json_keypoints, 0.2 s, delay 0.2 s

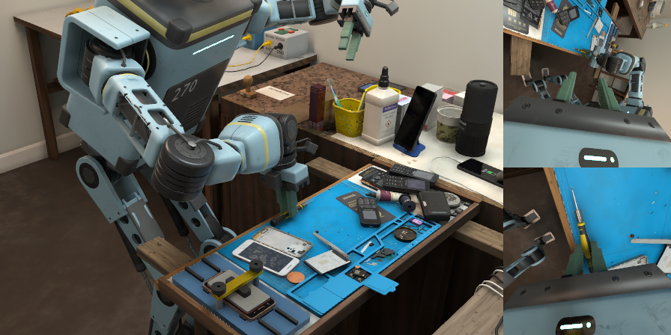R 413 -73 782, 15 3 -99, 96 -23 14, 16. L 412 225 1089, 9 -72 -69, -14 -70 70, 41. Base. Camera 945 -1145 1535, -45 76 -47, 86 51 0
{"right": {"points": [395.2, -76.9, 901.0, 395.8, -68.8, 779.9, 430.4, -77.1, 784.8]}, "left": {"points": [401.3, 311.0, 1171.7, 407.9, 203.9, 1110.0, 416.2, 246.1, 1067.4]}, "base": [0.0, 0.0, 0.000]}

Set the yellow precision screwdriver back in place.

{"right": {"points": [372.4, -68.2, 893.3, 397.3, -67.0, 774.7, 428.3, -75.2, 786.0]}, "left": {"points": [401.2, 311.0, 1171.7, 407.9, 203.9, 1110.0, 416.2, 246.1, 1067.4]}}
